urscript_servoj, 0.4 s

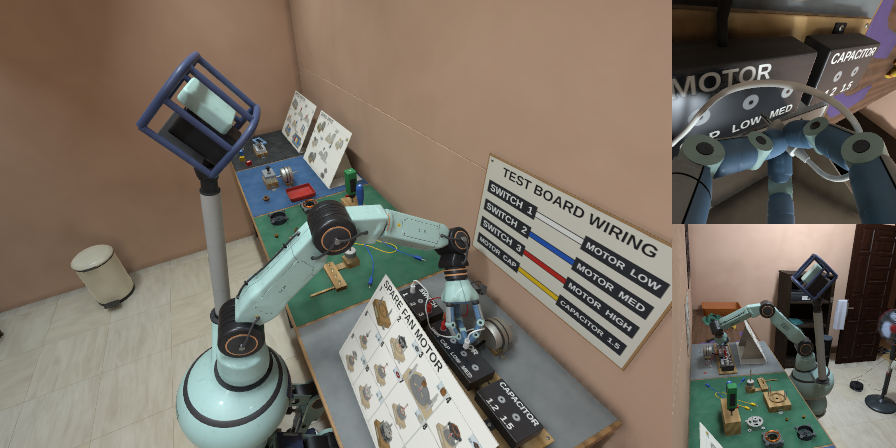R joints 3 30 78 -45 77 120, 513 -202 107, -17 -69 -70, -20 -67 71, 3, tips 0 -6 143, 10 2 145, -11 3 146. Torso joints 157. Base. Camera 101 -639 899, 18 78 -59, 95 -29 -9
servoj([0.0514, 0.5175, 1.3643, -0.7878, 1.3428, 2.0975])
rq_move(250)
set_thumb([0.000, -0.006, 0.143])
set_index([0.010, 0.002, 0.145])
set_middle([-0.011, 0.003, 0.146])
set_torso([0.157])
set_base([0.000, 0.000, 0.0000])

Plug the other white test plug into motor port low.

servoj([0.0528, 0.5113, 1.3849, -0.7708, 1.3033, 2.1319])
rq_move(255)
set_thumb([0.000, -0.001, 0.141])
set_index([-0.006, -0.003, 0.136])
set_middle([0.005, -0.003, 0.137])
